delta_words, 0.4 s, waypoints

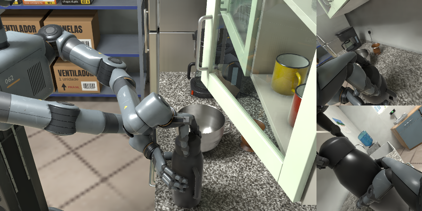R 94 824 805, 96 15 -22, -22 -1 -97, 96, tips 17 -11 122, 29 109 121, 6 104 126, -18 106 121. L 99 696 799, 28 95 -11, -43 2 -90, 73, tips 18 -2 125, 28 -91 127, 6 -92 125, -16 -90 121. Camera 963, 0 57 82, 100 1 0

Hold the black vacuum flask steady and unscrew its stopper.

R right 1 tipleft 1 close 10t498531502i500474506m500471499r498490502 L left 1 near 2 cw 5 open 9t499506499i500496499m500495500r500494500
